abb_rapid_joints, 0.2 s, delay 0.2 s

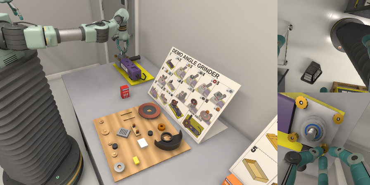R joints 80 46 -73 52 -140 115 106, 597 -471 110, 0 -1 -100, 77 64 0, 12, tips 0 -10 147, 11 13 149, -15 7 150. L joints 115 48 -83 116 -112 133 -67, 394 226 337, 0 0 -100, 0 -100 0, 142, tips 0 82 147, 71 -41 147, -71 -41 147. Torso joints 400. Base. Camera -518 -954 663, 75 25 -61, 31 -95 0
T_ROB_R: MoveAbsJ [80.3,46.1,-72.5,51.8,-140.2,114.9,106.5], vmax, fine, tool0;
T_ROB_R: g_MoveTo 12.4;
T_ROB_R: Set_thumb [0.0,-9.7,146.7];
T_ROB_R: Set_index [10.8,12.9,149.4];
T_ROB_R: Set_middle [-14.6,6.6,149.6];
T_ROB_L: MoveAbsJ [114.9,48.4,-82.8,115.5,-112.3,133.1,-67.3], vmax, fine, tool0;
T_ROB_L: g_MoveTo 142.1;
T_ROB_L: Set_thumb [0.0,82.0,146.6];
T_ROB_L: Set_index [71.1,-41.0,146.5];
T_ROB_L: Set_middle [-71.1,-41.0,146.5];
Set_torso [400.3];
Set_base [0.0,0.0,0.0];

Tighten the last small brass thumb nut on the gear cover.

T_ROB_R: MoveAbsJ [80.2,46.3,-72.4,52.0,-140.2,114.8,106.7], vmax, fine, tool0;
T_ROB_R: g_MoveTo 3.2;
T_ROB_R: Set_thumb [0.0,-9.5,146.6];
T_ROB_R: Set_index [8.4,4.8,146.5];
T_ROB_R: Set_middle [-8.1,4.6,146.9];
T_ROB_L: MoveAbsJ [114.9,48.5,-82.8,115.6,-112.3,133.1,-67.2], vmax, fine, tool0;
Set_base [-0.1,-0.1,0.0];
